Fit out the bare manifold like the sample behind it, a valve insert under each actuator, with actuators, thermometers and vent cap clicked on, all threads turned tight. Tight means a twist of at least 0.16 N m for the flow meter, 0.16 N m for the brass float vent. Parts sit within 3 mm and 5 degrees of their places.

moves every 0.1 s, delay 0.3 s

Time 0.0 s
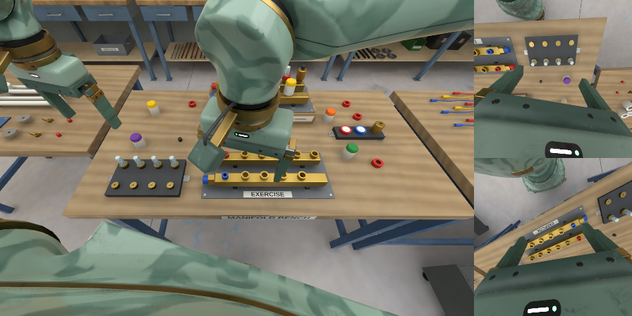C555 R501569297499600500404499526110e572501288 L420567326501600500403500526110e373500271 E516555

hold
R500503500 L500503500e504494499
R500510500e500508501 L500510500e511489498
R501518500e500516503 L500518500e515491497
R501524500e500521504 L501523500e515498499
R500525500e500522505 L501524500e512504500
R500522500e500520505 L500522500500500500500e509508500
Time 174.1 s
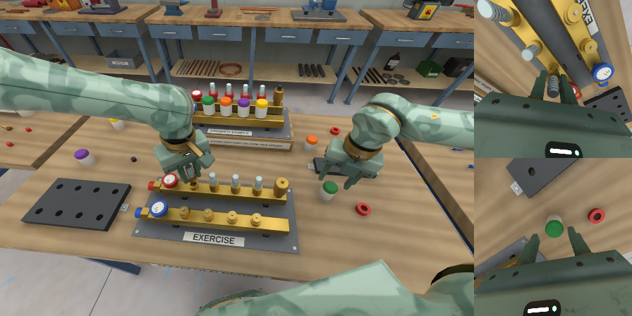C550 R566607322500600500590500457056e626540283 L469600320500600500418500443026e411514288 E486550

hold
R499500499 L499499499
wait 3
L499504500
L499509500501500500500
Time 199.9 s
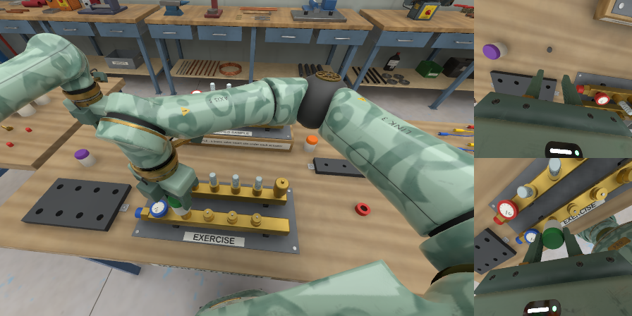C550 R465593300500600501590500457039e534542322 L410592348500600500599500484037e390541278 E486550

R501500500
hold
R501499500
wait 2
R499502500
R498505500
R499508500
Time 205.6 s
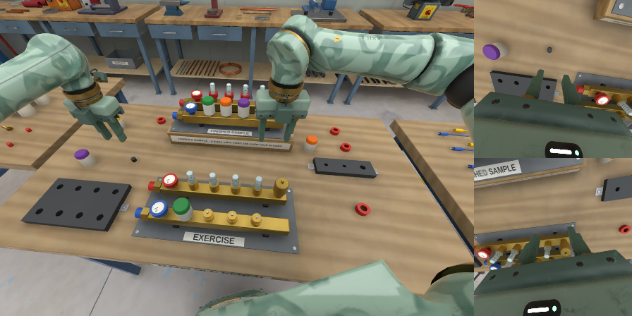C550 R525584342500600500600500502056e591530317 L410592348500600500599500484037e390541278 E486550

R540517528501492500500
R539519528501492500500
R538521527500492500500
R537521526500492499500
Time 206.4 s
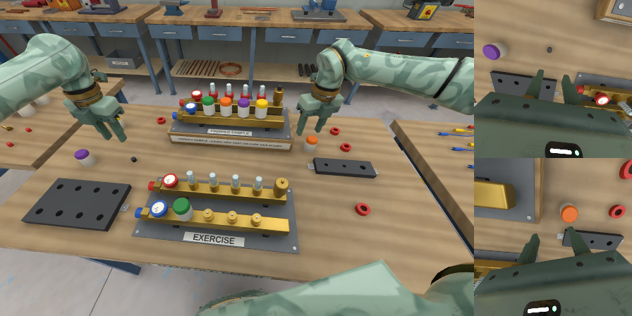C550 R561601367500600499596500527056e604536310 L410592348500600500599500484037e390541278 E486550

R503505502
hold
hold
hold
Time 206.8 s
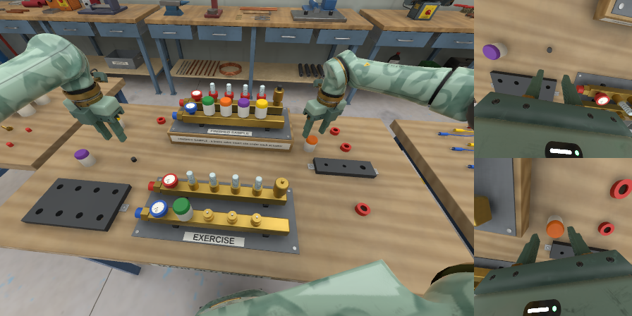C550 R566607371500600500594500533056e603539310 L410592348500600500599500484037e390541278 E486550

hold
hold
R499499499
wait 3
R502511500
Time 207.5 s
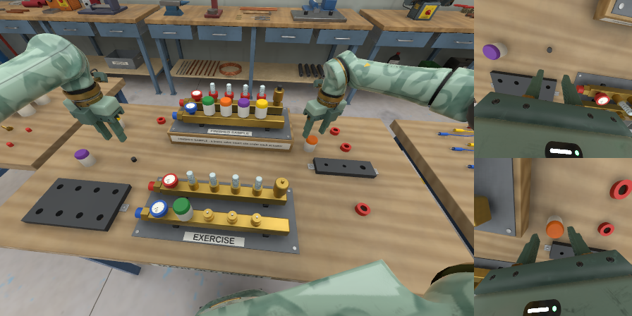C550 R566607370500600500594500533056e604539310 L410592348500600500599500484037e390541279 E486550

R505523500
R504524499
R501518499
R500510499
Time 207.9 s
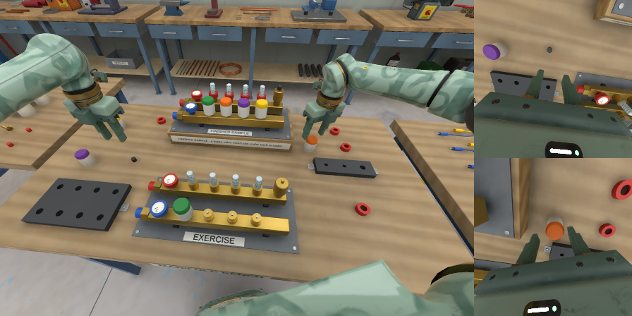C550 R567612371500600500594500533056e603541310 L410592348500600500599500484037e390541279 E486550

hold
hold
R500499500500500500473
hold
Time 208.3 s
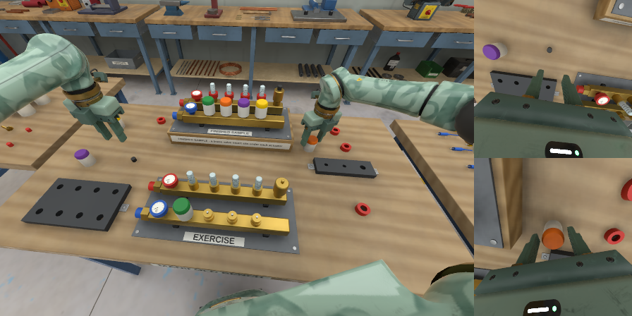C550 R567617370500600500594500533056e603543310 L410592348500600500599500484037e390541279 E486550

hold
R500499499
hold
hold
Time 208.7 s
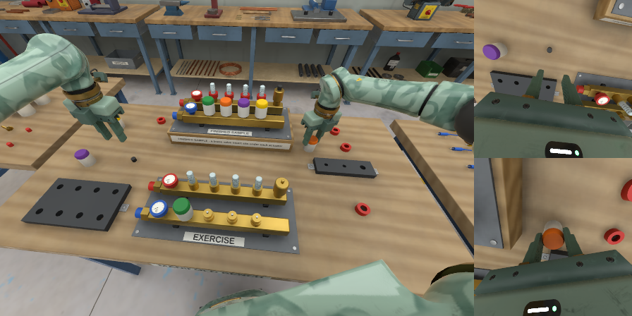C550 R567617370500600500594500533039e603543311 L410592348500600500599500484037e390541278 E486550

hold
R500495500
R500490499
R498480497500498500500
R495470494500497500500
R486462488500496500500
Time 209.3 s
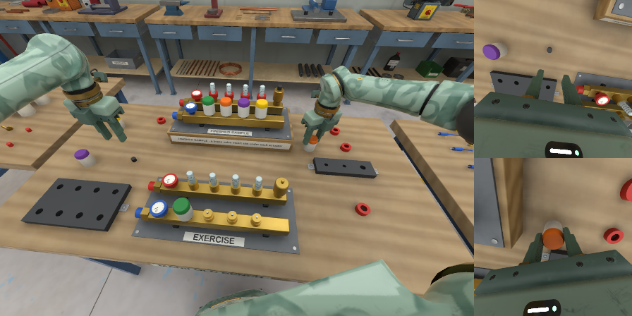C550 R567615370500600500594500533039e603542310 L410592348500600500599500484037e390541278 E486550

R479460481500496500500
R473463476500496500500
R468468472499496500500
R465473470499496500500
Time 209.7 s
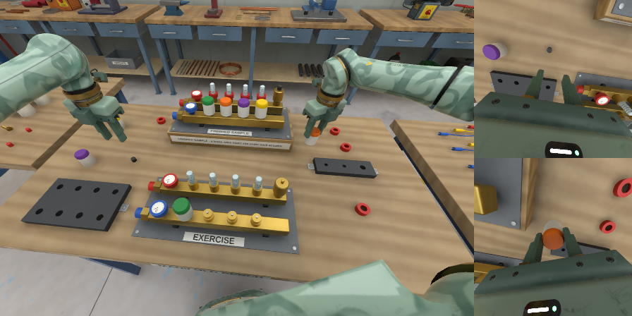C550 R562601366500600501592500538039e605536309 L410592348500600500599500484037e390541278 E486550

R464476469499497500500
R463480468499497500500
R462482467500496500500 L500499499
R461484467500496500500
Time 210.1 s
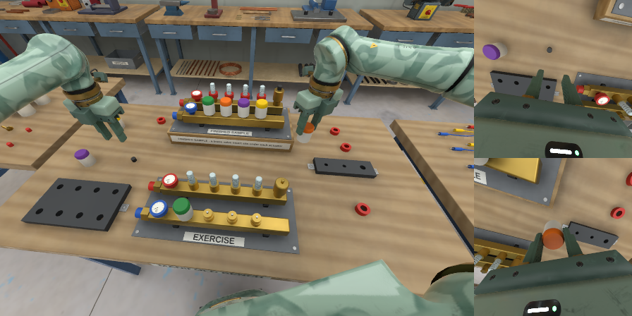C550 R547589354500600500590500543039e604531309 L410592348500600500599500484037e390541279 E486550

R461487467499496500500
R460489466499496500500
R460490466500496500500
R460492466500496500500
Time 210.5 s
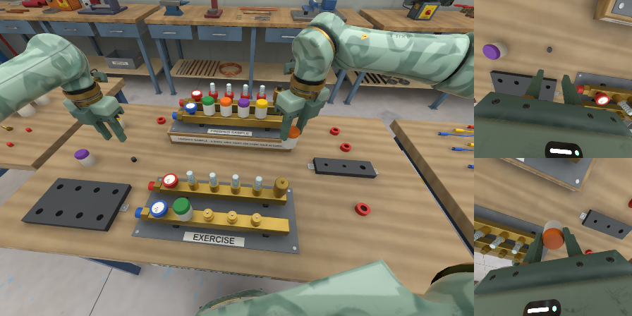C550 R531582341500600500588500548039e598528314 L410592348500600500599500484037e390541279 E486550

R460494466499496500500
R460496466499497500500
R460498466500497500500
R460501467500496501500
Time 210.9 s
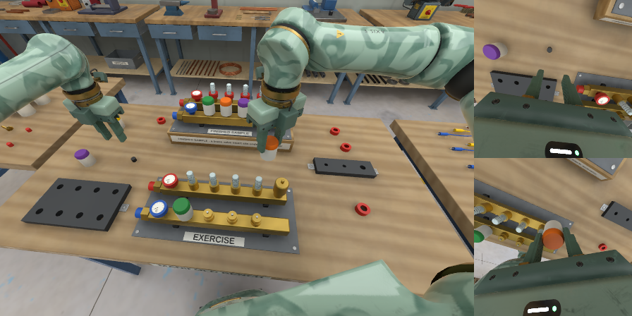C550 R514578326500600500585500553039e585526320 L410591348500600500599500484037e390541279 E486550

R460504467500496501500
R461508467500496501500
R462512468500496500500
R467519472499496500500
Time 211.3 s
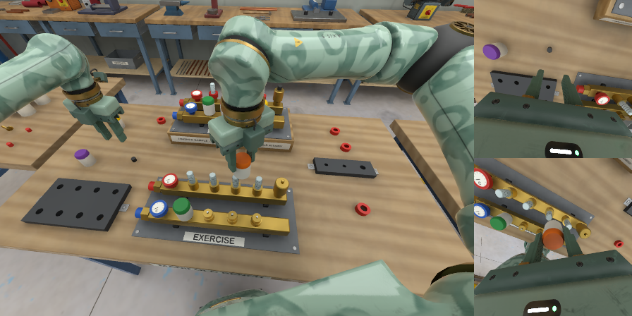C550 R498579314500600500582500557039e572526324 L410592348500600500599500484037e390541279 E486550

R473524478500497501500
R483524486500497501500
R492520494
R498511498
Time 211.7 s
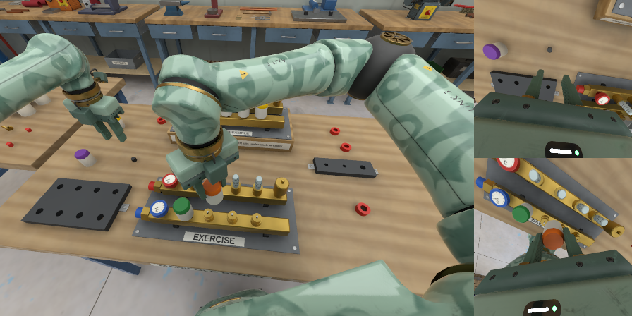C550 R482587300501600500579500562039e550532325 L410592348500600500599500484037e390541279 E486550

R501504499500499500500
hold
R500499500
hold
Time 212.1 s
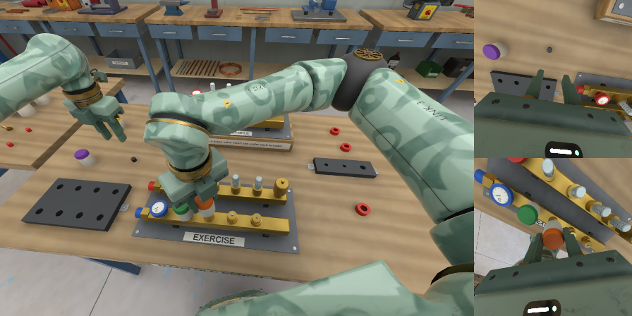C550 R480592299500600500577500563039e547535325 L410592348500600500599500484037e390541278 E486550

R500502500500500501500
R499505500
R499508500
R500512500
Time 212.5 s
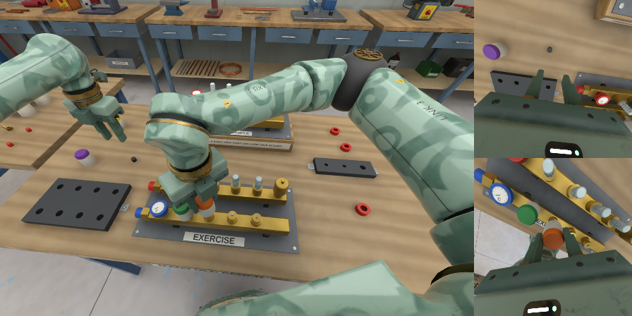C550 R480593299500600500577500564039e547536325 L410592348500600500599500484037e390541278 E486550

R500519500
R500523499
R500515499
hold
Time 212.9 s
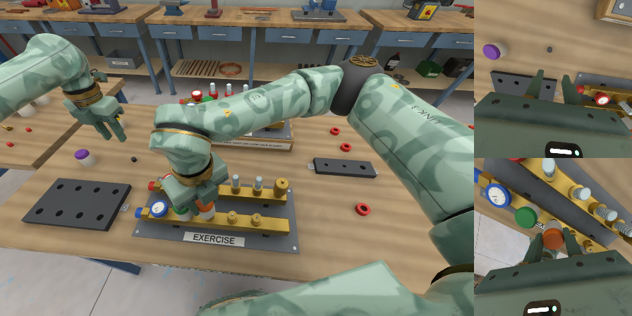C550 R480598299500600500577500564039e547539325 L410592348500600500599500484037e390541278 E486550

hold
hold
R500505500
R500508500
R500510500
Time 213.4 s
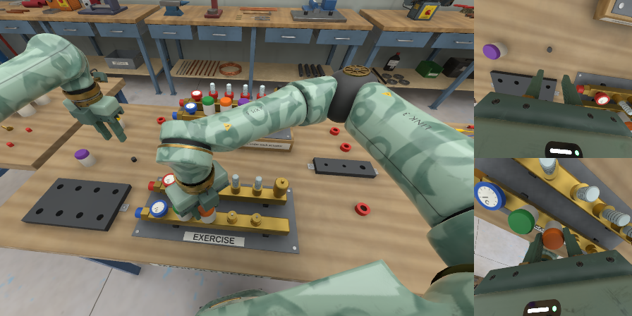C550 R479602299499600500577500564039e547541325 L409592348500600500599500484037e390541279 E486550

R500512500
hold
hold
R500507500
R500503500
